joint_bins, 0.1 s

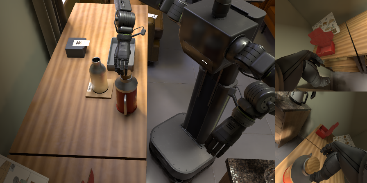R joints 122 59 -116 130 90 -46 22, 428 -126 275, 0 0 -100, 65 76 0, 67, tips 13 -1 104, 18 80 105, 3 79 105, -10 80 102, -23 80 90. L joints -37 83 61 129 80 -81 33, 407 373 320, 0 0 -100, -100 0 0, 42, tips 13 -12 104, 18 -67 105, 3 -67 105, -10 -67 102, -23 -69 92. Torso joints 762. Base. Camera 823 534 964, -38 -55 -74, -83 56 2

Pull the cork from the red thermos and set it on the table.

128 128 128 128 128 128 128 214 128 128 128 128 128 128 128 128 128 128 128 128 128 128 128 128 128 128 128 128 128 128 132 128 128 128 128 128 128 128 128 128 128 128 128 128 128 128 128 128 128 128
